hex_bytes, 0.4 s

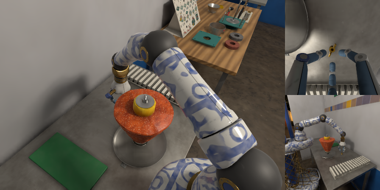R -61 704 641, 0 100 -1, -46 0 89, 38, tips 0 -27 146, 23 14 146, -24 14 146. Base. Camera 767, 5 71 70, 100 -7 0

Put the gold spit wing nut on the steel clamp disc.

7EE7F89B08097FE77FBBE800800800800800800800800800800800800
